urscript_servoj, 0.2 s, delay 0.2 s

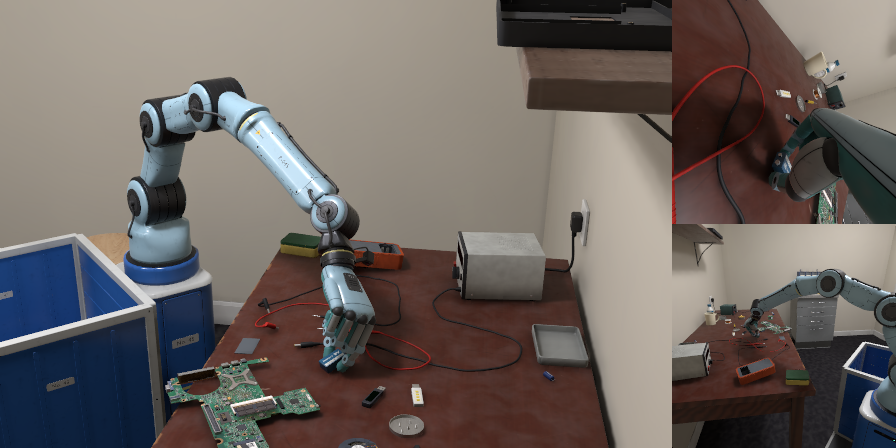R joints 85 23 38 55 -43 34 27, 234 -857 19, -41 1 -91, -1 -100 0, 11, tips 19 35 148, 18 75 149, 7 52 80, -12 50 71, -25 48 64. Camera -495 -1906 769, 53 77 -36, 82 -57 0
servoj([1.4863, 0.4051, 0.6603, 0.9542, -0.7473, 0.5953, 0.4698])
rq_move(230)
set_thumb([0.019, 0.035, 0.148])
set_index([0.018, 0.075, 0.149])
set_middle([0.007, 0.052, 0.080])
set_ring([-0.012, 0.050, 0.071])
set_little([-0.025, 0.048, 0.064])

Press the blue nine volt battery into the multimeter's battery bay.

servoj([1.4875, 0.4058, 0.6584, 0.9553, -0.7416, 0.5943, 0.4662])
set_thumb([0.019, 0.034, 0.149])
set_index([0.019, 0.075, 0.149])
set_middle([0.008, 0.052, 0.080])
set_little([-0.025, 0.048, 0.065])
